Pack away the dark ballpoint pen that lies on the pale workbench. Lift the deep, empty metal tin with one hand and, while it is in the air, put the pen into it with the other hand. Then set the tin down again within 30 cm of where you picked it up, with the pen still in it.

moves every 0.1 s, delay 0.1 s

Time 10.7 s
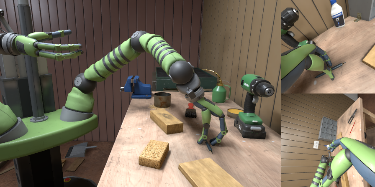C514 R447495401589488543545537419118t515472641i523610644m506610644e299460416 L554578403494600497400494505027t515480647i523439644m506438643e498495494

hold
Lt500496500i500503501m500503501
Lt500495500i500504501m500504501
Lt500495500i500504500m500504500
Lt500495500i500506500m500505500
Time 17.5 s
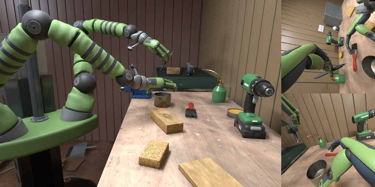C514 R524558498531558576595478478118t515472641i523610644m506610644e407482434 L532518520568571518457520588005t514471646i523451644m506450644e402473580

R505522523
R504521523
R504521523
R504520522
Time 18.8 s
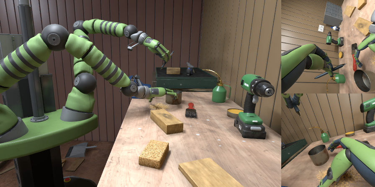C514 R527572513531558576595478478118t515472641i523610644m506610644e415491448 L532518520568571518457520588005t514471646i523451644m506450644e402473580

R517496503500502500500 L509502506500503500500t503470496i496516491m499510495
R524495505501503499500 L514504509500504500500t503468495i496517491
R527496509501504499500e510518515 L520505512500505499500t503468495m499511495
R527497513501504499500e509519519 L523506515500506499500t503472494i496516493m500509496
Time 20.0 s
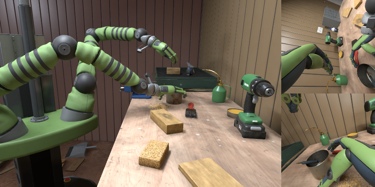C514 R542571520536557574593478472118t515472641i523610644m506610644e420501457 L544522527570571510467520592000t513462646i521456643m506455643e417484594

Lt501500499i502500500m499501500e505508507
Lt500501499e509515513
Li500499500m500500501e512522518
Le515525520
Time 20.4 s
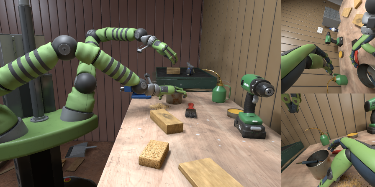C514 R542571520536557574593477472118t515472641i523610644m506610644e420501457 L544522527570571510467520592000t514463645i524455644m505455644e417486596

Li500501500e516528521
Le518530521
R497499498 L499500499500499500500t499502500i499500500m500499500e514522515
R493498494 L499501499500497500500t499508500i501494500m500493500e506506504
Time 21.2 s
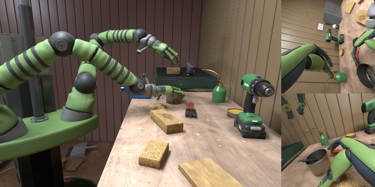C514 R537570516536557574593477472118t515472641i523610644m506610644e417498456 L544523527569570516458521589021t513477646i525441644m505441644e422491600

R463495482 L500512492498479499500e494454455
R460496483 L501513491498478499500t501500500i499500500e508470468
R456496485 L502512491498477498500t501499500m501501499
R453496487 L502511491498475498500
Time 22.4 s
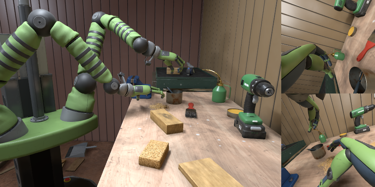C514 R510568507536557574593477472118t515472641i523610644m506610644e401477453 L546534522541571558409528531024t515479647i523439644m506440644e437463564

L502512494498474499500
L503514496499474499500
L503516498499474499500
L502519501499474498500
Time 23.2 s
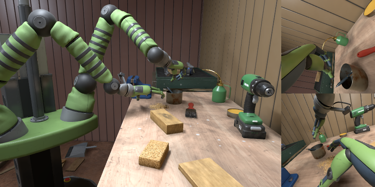C514 R510568507536557574593478472118t515472641i523610644m506610644e401478453 L546546522506573568408531475024t515478647i523439644m506440644e456459532

L499529513499478499500
L499523512499483499500
L499516509499488499500
L498508505
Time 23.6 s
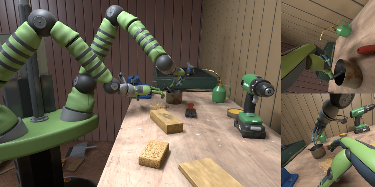C514 R510568507536557574593478472118t515472641i523610644m506610644e401477453 L546555526491574567417531454024t515478647i523439644m506440644e464461521

L498503502
hold
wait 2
L499502502
L498505504
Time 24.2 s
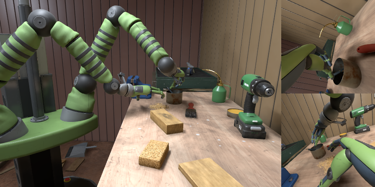C514 R510568507536557574593478472118t515472641i523610644m506610644e401477453 L545557527489574566419531451024t515478647i523439644m506440644e466462519

L498509506
L497511506
L497512507
L497512507
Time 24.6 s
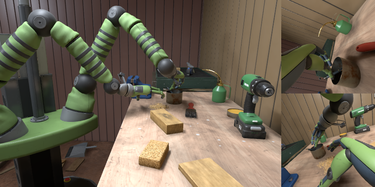C514 R510568507536557574593478472118t515472641i523610644m506610644e401477453 L545560529489574566419531451024t515478647i523439644m506440644e467463518

L497512507
L497512507
L498512507
L498510506
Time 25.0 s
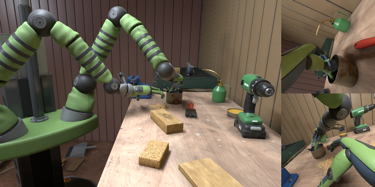C514 R510568507536557574593478472118t515472641i523610644m506610644e401477453 L545564531489574566419531451024t515478647i523439644m506440644e468464518

L498506504
hold
L498500501
hold
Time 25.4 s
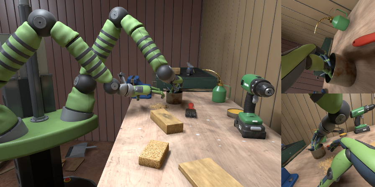C514 R510568507536557574593478472118t515472641i523610644m506610644e401477453 L544567532489574566419531451024t515478647i523439644m506440644e469464517

hold
Lt500495500i500506500m500505500
hold
Lt500495500i500506500m500505500
L499499500501500500500t500495500i500506500m500505500
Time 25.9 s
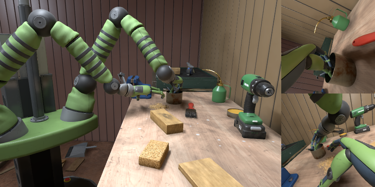C514 R510568507536557574593478472118t515472641i523610644m506610644e401477453 L544567532489574566419531451017t515475647i523443644m506443644e469464517

Lt500496500i500506500m500505500
Lt500496500i500506500m500505500
Lt500499500i499502499m500500499
Lt501495500i499503498m500501499
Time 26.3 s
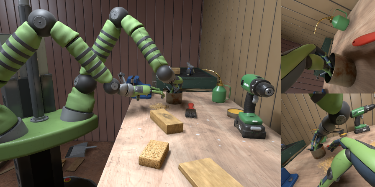C514 R510568507536557574593478472118t515472641i523610644m506610644e401477453 L544567532489574567419532451009t514472647i524449645m506448644e470464517

Lt501492500i498504498
Li499504498m500502499
Li499505498m500503499
hold
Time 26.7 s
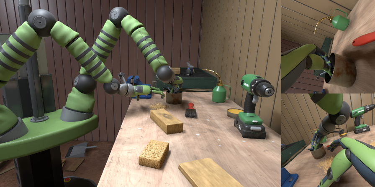C514 R510568507536557574593478472118t515472641i523610644m506610644e401477453 L544567532489574567419532451008t515471647i523449644m506447644e470464516

hold
L498494500
L498490501
L497484501
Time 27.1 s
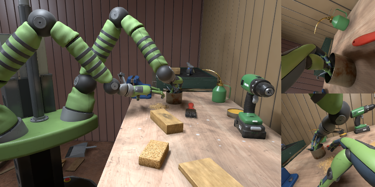C514 R510568507536557574593478472118t515472641i523610644m506610644e401477453 L544567532489574567419532451008t514471647i523449644m506448644e470464517

L497478502500501500500
L496471503500502500500
L494464504500504500500
L493460505501504500500
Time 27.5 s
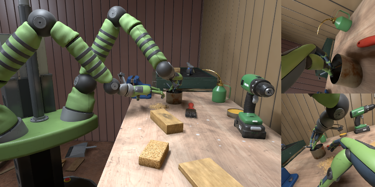C514 R510568507536557574593478472118t515472641i523610644m506610644e401477453 L544561533489574567418532452008t514471647i523449644m506448644e466462521

L493458504501505500500
L493456504501508499500
L494457504502511499500
L495465503502515499500
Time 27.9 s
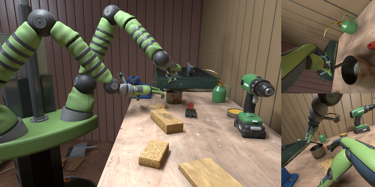C514 R510568507536557574593478472118t515472641i523610644m506610644e401477453 L542548534493573568415532457008t514471647i523449644m506448644e458459531

L498475501503518499500
L500483499503521499500
L500487499504522499500
L500489499503522499500
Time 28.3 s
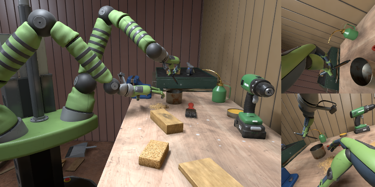C514 R510568507536557574593478472118t515472641i523610644m506610644e401478453 L543539535507572570409534474008t514471647i523449644m506448644e450458543

L500490499503522499500
L500490499503522499500
L500490499503522499500
L499490500503522499500e477510537
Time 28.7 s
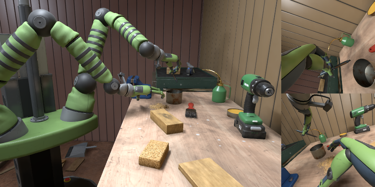C514 R510568507536557574593478472118t515472641i523610644m506610644e401478453 L544536535524569568406535498008t514471647i523449644m506448644e443460554

L500490500503522499500e476512537
L500491500503522499500e476514537
R499499500 L500491500503522499500
R503499500 L500491501503522499500
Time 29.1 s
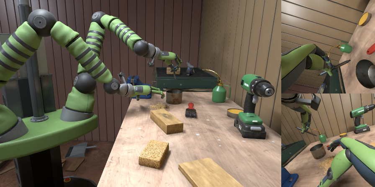C514 R510568507536557574593478472118t515472641i523610644m506610644e401477453 L546533534541566563409535522008t514471647i523449644m506448644e435463565

R509499501 L500491501503522499500
R520500503 L500491501503522499500
R529500504 L501491501503522499500
R537501505500501500500 L501491501503522499500
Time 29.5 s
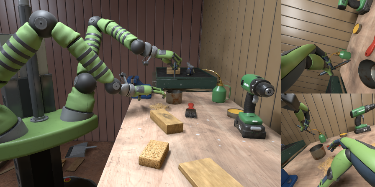C514 R512568507536557574593478472118t515472641i523610644m506610644e403479453 L547530534556564553418535544008t514471647i523449644m506448644e427468575

R540501505 L501491501503522499500
R542501506 L501490502503522499500
R541501507501501499500 L502490502503522499500
R539501510e522529506 L502490502503522500500
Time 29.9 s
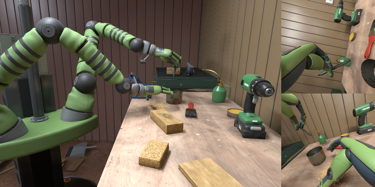C514 R525569509536558573593478472118t515472641i523610644m506610644e410486452 L548527533568562540431534564008t514471647i523449644m506448644e420474583

R536502514 L502490502503522500500
R532502519 L502490502503522499500
R527503522 L503489502503522499500
R522503525500501500500 L503489501503523499500
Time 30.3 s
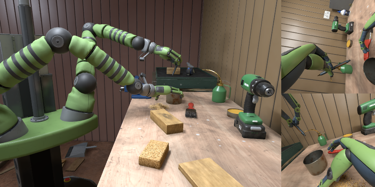C514 R537569513537557574593478471118t515472641i523610644m506610644e417495453 L550525533576560525449531580008t514471647i523449644m506448644e414476586

R517503527 L503489501503522499500
R513503528 L502490502503520499500
R510503528 L502491502502518499500
R507502524 L501493501502514500500
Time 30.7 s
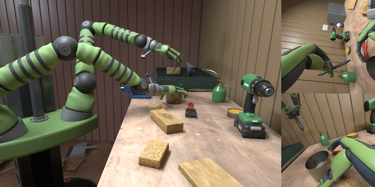C514 R544571522537557573593478470118t515472641i523610644m506610644e420503458 L552521533581559508470529591008t514471647i523449644m506448644e413473582

R505501518 L501495500501510500500i499504499m499504498
R503500512 L500497500
hold
hold
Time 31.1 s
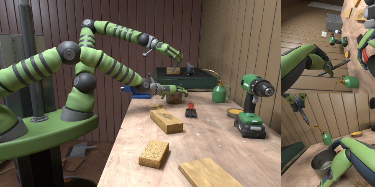C514 R546572528537557573593478470118t515472641i523610644m506610644e421507463 L552520533581559498482527595007t515471647i523449645m506448644e415471580

hold
hold
Rt500505502i500495500m500494500
Rt500511502i500489500m500489500
Rt500511502i500488500m500488500
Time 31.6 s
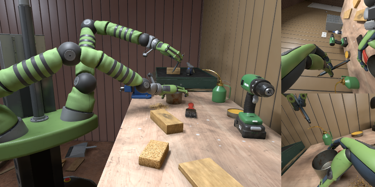C514 R547572529537557573593478470118t515474642i523607644m506607644e421508464 L553520533581559498483527595007t515471647i523449645m506448644e415471580

Rt500509503i500488500m500488500
Rt500509501i500488500m500488500
Rt500509500i500495500m500495500
Rt500502499i500501500m500499500
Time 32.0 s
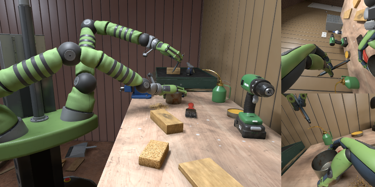C514 R547572529537557573593478470091t515486645i523593644m506593644e421508464 L553520533581559498483527595007t515471647i523449645m506448644e415471580

Rt500503502i499493500m500497500
Rt500516503i499485499m500492499
Rt501531504i499477498m500488498
hold
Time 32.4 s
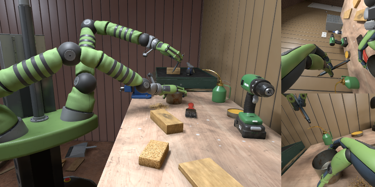C514 R547572529537557573593478470099t514481643i523596644m506595644e421508464 L553520533581559498483527595007t515471647i523449645m506448644e415471580

Rm500487498
R498497500i498478499m500487499
R499493500t502523502
R499486500
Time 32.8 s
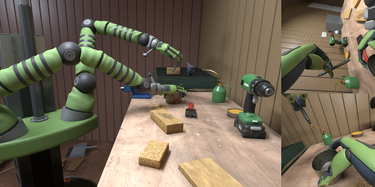C514 R546572529537557573593478470094t514484645i524594644m506594644e421508464 L553520533581559498483527595007t515471647i523449645m506448644e415471580

R499476499i498476498m500486498
R499467499
R499460499 Lt500493500i499505498m500502499
R499456499
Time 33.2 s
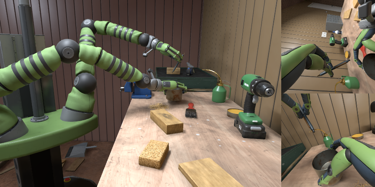C514 R547564529537557573593478470088t515490646i523592644m506593644e420505462 L553520533581559498483527595007t515471647i523449645m506448644e415471580

R498458500
R498463499
R498473500
R499482499
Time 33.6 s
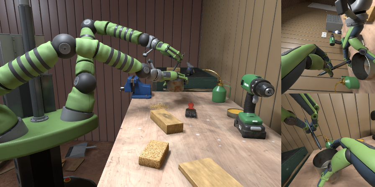C514 R546552529537557573593478470101t515483642i523599644m506599644e418500459 L553520533581559498483527595007t514471647i523449645m506448644e415471580

R499490500
hold
hold
Rt503526502
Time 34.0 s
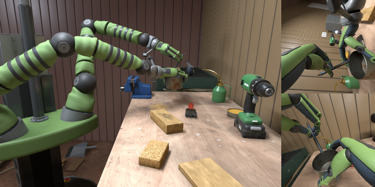C514 R546549529537557573593478470094t514484645i523593644m506594644e418498458 L553520533581559498483527595007t514471647i523449645m506448644e415471580

hold
Rt502530506
L498503499
Ri498477498m500486498 L498508499499500501500
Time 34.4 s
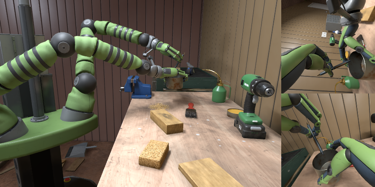C514 R547549529537557573593478470087t516490646i523592644m506593644e418498458 L553520533581559498483527595007t514471647i523449645m506448644e415471580

L497516498497500502500e506510513
Rt501527502i499482498m500490499 L496523498496500503500e508514517
L495528497495501504500e509517520
Rt501531507i498473498 L495529497495501504500
